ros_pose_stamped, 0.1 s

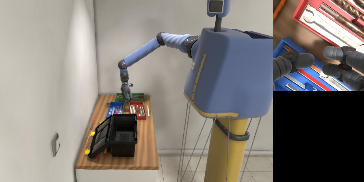R 497 -737 89, -8 -4 -100, -43 90 0, 13, tips 0 -18 158, 15 17 160, -15 17 160. Base. Camera 718 1294 1061, -14 -91 -39, -99 15 1
pose: {position: {x: 0.4974, y: -0.7366, z: 0.0886}, orientation: {x: 0.222, y: -0.974, z: 0.010, w: 0.046}}
gripper: {position: 0.0127}
thumb: {thumb_x: 0.0000, thumb_y: -0.0184, thumb_z: 0.1584}
index: {index_x: 0.0152, index_y: 0.0168, index_z: 0.1603}
middle: {middle_x: -0.0152, middle_y: 0.0168, middle_z: 0.1603}
base: {forward: 0.0000, left: 0.0000, turn_left: 0.000}

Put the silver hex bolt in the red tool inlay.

pose: {position: {x: 0.5150, y: -0.7529, z: 0.0887}, orientation: {x: 0.355, y: -0.934, z: 0.017, w: 0.036}}
gripper: {position: 0.0126}
thumb: {thumb_x: 0.0000, thumb_y: -0.0183, thumb_z: 0.1586}
index: {index_x: 0.0152, index_y: 0.0169, index_z: 0.1598}
middle: {middle_x: -0.0152, middle_y: 0.0170, middle_z: 0.1598}
